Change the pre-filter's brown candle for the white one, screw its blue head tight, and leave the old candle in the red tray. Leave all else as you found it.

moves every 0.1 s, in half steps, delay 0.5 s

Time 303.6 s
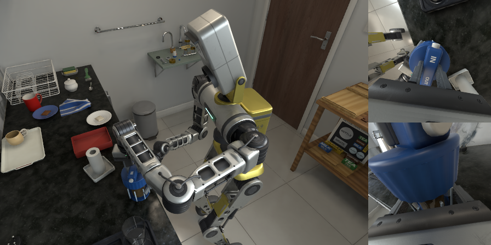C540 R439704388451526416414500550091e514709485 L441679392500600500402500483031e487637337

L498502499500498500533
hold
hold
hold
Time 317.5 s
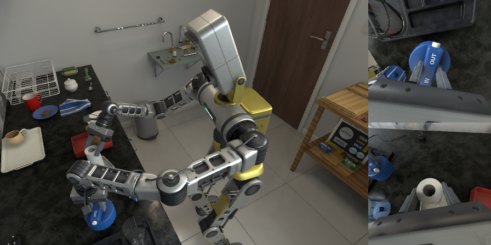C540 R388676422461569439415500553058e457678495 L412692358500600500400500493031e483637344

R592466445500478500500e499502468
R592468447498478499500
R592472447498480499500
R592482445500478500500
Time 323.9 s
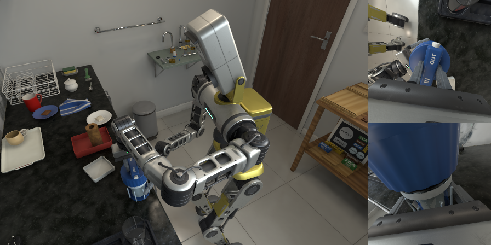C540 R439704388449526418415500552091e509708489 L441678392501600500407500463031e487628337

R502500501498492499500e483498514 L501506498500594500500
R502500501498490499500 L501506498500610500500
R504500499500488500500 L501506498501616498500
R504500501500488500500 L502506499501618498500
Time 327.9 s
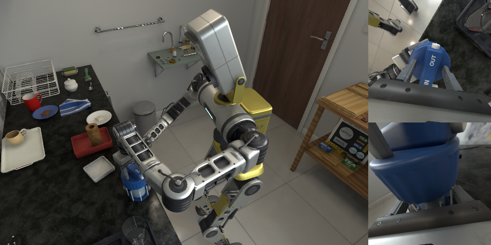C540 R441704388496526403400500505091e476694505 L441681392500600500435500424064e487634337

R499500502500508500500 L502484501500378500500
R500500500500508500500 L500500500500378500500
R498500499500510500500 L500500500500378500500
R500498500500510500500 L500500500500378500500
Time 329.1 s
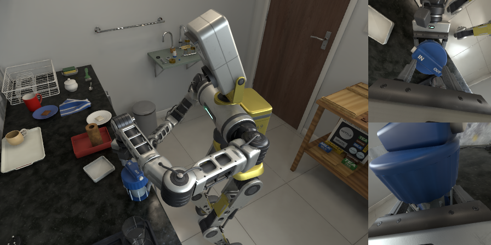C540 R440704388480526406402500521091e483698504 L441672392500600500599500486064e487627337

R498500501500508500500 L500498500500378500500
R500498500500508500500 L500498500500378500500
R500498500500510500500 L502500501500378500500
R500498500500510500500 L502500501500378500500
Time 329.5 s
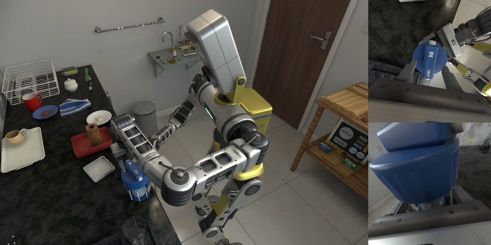C540 R440704388474526407404500527091e488701502 L441672392500600500573500569064e487626337

R500498500500508500500 L500500500500378500500
R498500501499508502500 L498500499500378500500
R498500501499510502500 L500498500500378500500
R500500500500510500500 L502498501500378500500e501484502
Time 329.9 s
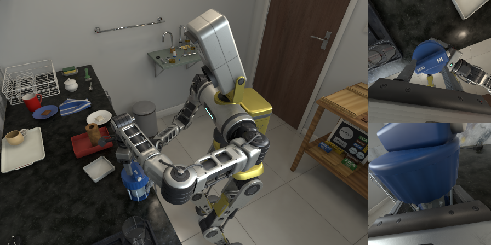C540 R440704388467526409406500534091e494704499 L441672392500600500491500600064e488624337

R500500500500510500500 L501504498500378500500
R500500500500508500500 L500530500500378500500
R498500499500508500500 L500552500500386500460
L500542500500428500460
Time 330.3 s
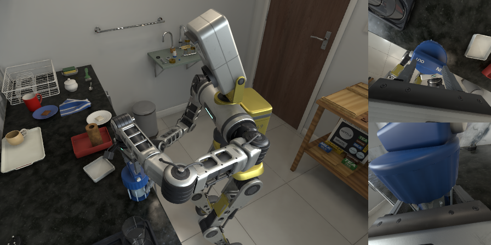C540 R439704388461526412408500540091e499706496 L441672392500600500417500555064e488622337

L500516500500474500460
L500504500500496500490
L500504500500506500490
R500500500500498500500 L500504500500534500490
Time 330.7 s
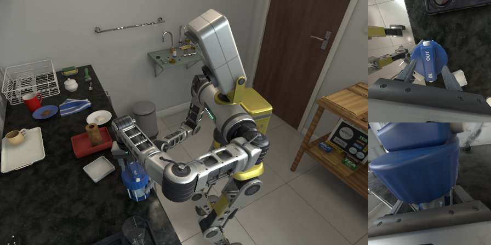C540 R439704388455526415412500547091e505708492 L441679392500600500407500464035e488622337

R502500501500494500500 L500504500500568500500
R502500501500488500500 L500504500500598500500
R502498499500486500500 L500504500500614500500
R502498499500486500500 L500504500500622500500
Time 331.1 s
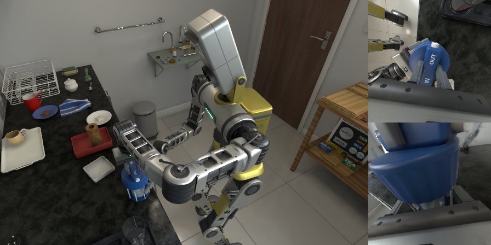C540 R439704388455526415412500547091e505708492 L441679392500600500408500461031e488623337

R502498499500486500500 L501504498500624500500
R502498499500486500500 L500504500500624500500
R502498501500488500500e457482524 L500504500500624500500
R502498501502488501500 L500504500500624500500
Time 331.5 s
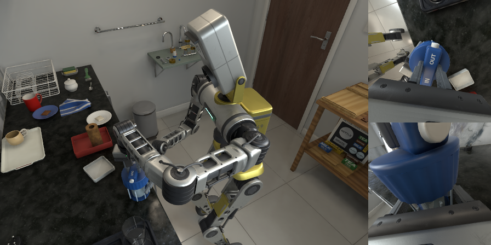C540 R439704388460525412409500541091e500706495 L441679392500600500403500523031e488624337

R500498500502486501500 L500506500500624500500e500500500
R502498501500486500500 L501506498500624500500
R502498501500488500500 L500506500500624500500
R502498501500488500500 L500506500500624500500
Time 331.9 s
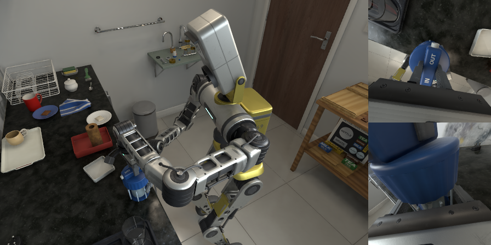C540 R440704388469525408405500532091e492703500 L441680392500600500457500590031e488626337

R502498501500486500500 L501506498500624500500
R502498501500486500500 L501506498500624500500
R502498501500488500500 L501506498500624500500
R502498501502488501500 L501506498500624500500
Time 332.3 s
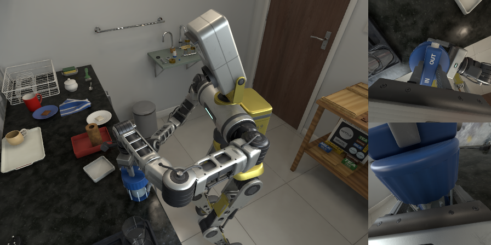C540 R440704388478526406403500523091e484699504 L441680392500600500543500590031e488627337

R502498501502486501500e473476506 L501506498500624500500
R501500502500486500500 L500506500500624500500
R503498503500486500500 L500506500500624500500
R503500503500488500500 L500506500500624500500
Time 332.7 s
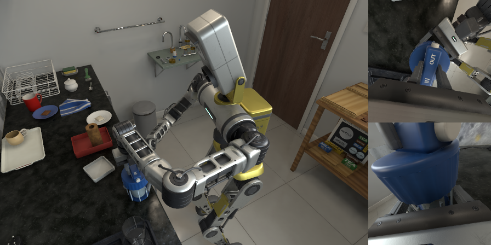C540 R441704387487526404401500513090e477694506 L441680392500600500599500512031e487628337

R502498501500488500500 L501506498500624500500
R502500501500486500500 L501506498500624500500
R502498501500486500500 L501506498500622500500
R502498501500488500500 L501506498500612500500
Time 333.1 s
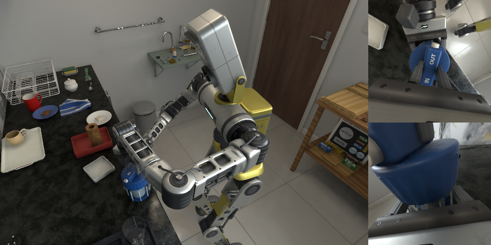C540 R441704388496526403400500505090e473690507 L441680392500600500579500439031e487629337

R502498501500490500500 L500506500500598500500
R502498501499490502500 L500506500500580500500
R502498501499492502500 L500506500500564500500
R502498501499492502500 L500506500500548500500
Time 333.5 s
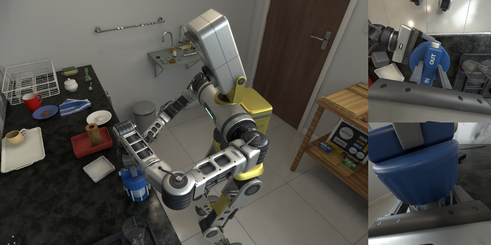C540 R441704388504526403400500496090e472690505 L441680392500600500502500400031e487630337

L502506501500536500500
L502506501500522500500
L502506501500516500500
hold
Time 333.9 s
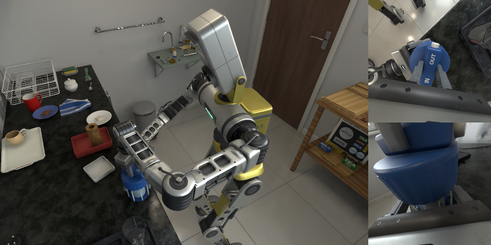C540 R442704388509526404400500491090e471690504 L441680392500600500448500415031e487631337

hold
hold
R504498499502490501520 L502506501500512500532
hold
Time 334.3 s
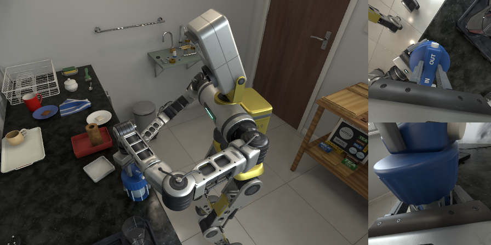C540 R441704388508525404400500492090e471690504 L441680392500600500438500421031e487631337

hold
hold
R500500508 L500492500500502500540
R494492540 L501456498500492500540
R489482576 L503420497500484500517e501454504
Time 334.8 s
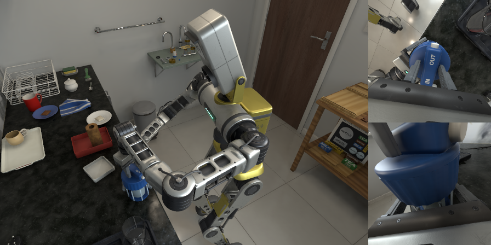C540 R442704388511526404401500489110e471690504 L441681392500600500436500423063e487632337

R489468591 L521416492498480499500e514450490
R490458589502500501500 L542432479498478499500
R490450581510500501500 L564452467500478500500
R492448575520500502500 L579464459500478500500
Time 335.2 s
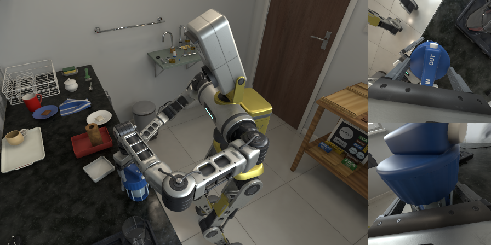C540 R441702393512526404401500488110e471689506 L441675392500600500438500422106e487630337

R492446573528500504500 L587470455501478498500
R490444572532500504500 L587472456501478498500
R490446572534500504500 L587472456501480498500
R492450567532498504500 L582474458501480498500
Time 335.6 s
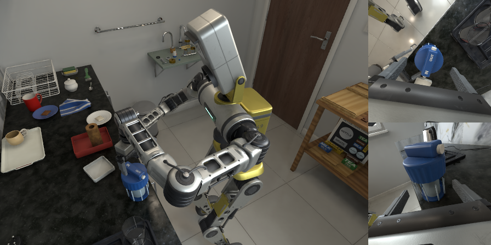C540 R439693412512531406401500488110e473682522 L452662387499600500451499413110e493622332

R495468543520498502500 L552484474
L519494491498496499500
hold
R499502498500500500500
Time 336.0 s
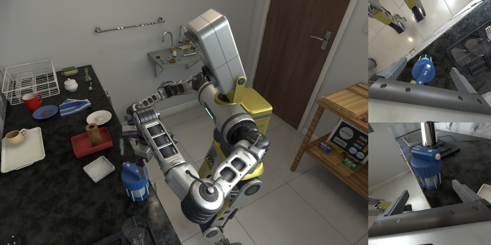C540 R437683426510551414401500488110e469666533 L468656378500600500464500407110e506620320

R501500498
hold
hold
hold
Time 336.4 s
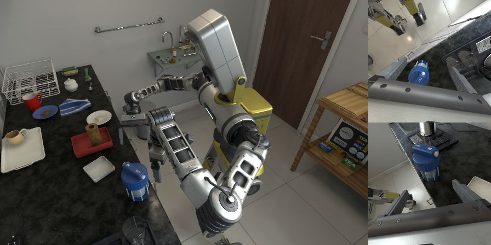C540 R436679431510558419401500487110e469661535 L475654375500600499469499405110e511619316

hold
hold
hold
hold
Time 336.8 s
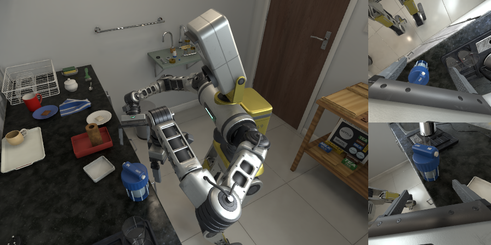C540 R436679431510558419401500488110e468661535 L475654375500600499469499405110e511619316

hold
hold
hold
hold
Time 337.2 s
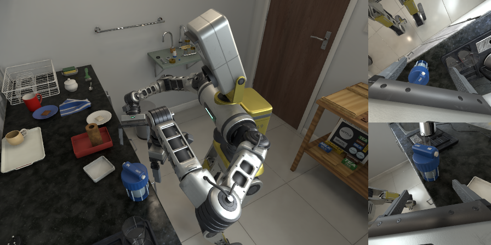C540 R436679431510558419401500488110e468661535 L475654375500600500469499405110e511619316

hold
hold
hold
hold
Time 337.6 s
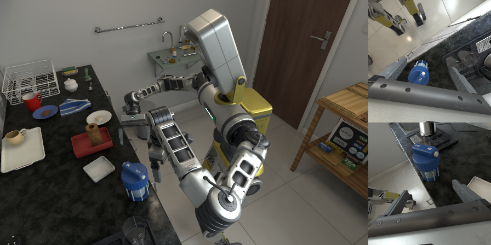C540 R436679431510558419401500488110e468661535 L475654375500600500469499405110e511619316

done
